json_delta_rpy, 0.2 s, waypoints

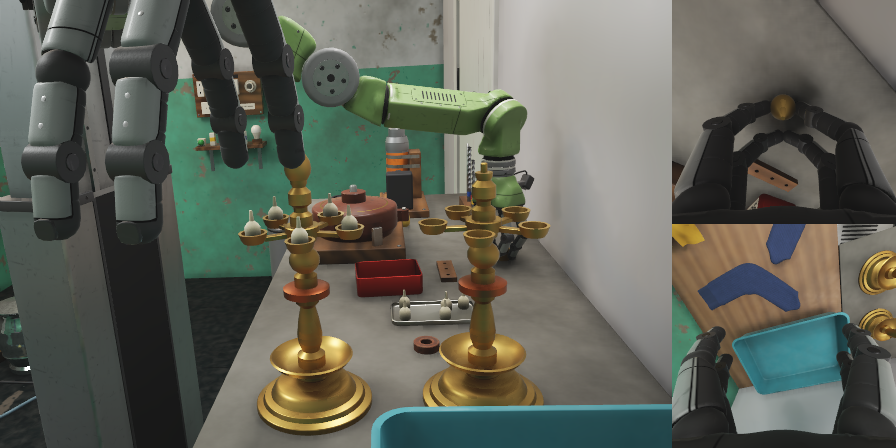R 385 -512 342, 0 0 -100, 0 100 0, 126, tips 18 -74 147, 18 74 147, -18 74 147, -18 -74 147. L 478 348 19, 0 0 -100, 77 -64 1, 23, tips 18 18 147, 18 -21 147, -18 -7 143, -18 6 143. Base. Camera 540 -766 391, -31 91 -27, 95 31 -6

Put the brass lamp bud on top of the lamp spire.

{"right": {"position": {"x": -0.1, "y": -0.1, "z": 0.0}, "rotation": {"roll": 0.2, "pitch": 0.1, "yaw": 0.0}}, "left": {"position": {"x": -0.4, "y": -12.3, "z": 35.5}, "rotation": {"roll": 0.2, "pitch": 0.4, "yaw": -0.5}, "grip": 0.07, "thumb": {"thumb_x": 0.0, "thumb_y": -11.4, "thumb_z": -3.8}, "index": {"index_x": 0.0, "index_y": 15.8, "index_z": -4.9}, "middle": {"middle_x": 0.0, "middle_y": 3.2, "middle_z": -1.3}, "ring": {"ring_x": 0.0, "ring_y": -3.1, "ring_z": -1.3}}, "base": {"forward": 0.3, "left": -0.3, "turn_left": 0.0}}
